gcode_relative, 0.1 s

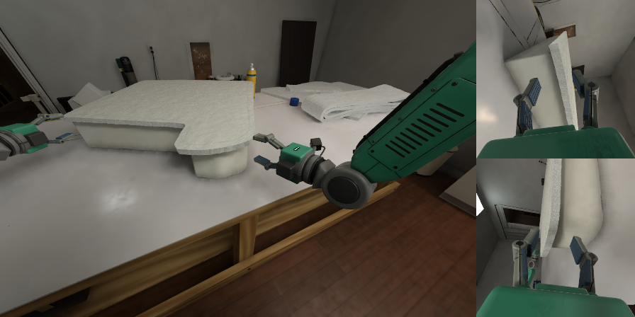R 487 -56 131, 73 67 -14, -11 -10 -99, 55. L 626 594 130, 99 -7 -14, 14 -1 99, 56. Base. Camera 129 3 375, 79 -1 -61, -1 -100 0

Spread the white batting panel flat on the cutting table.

T1 G91 G1 X4.1 Y3.9 Z-0.1
T2 G91 G1 X5.8 Y0.3 Z0.0
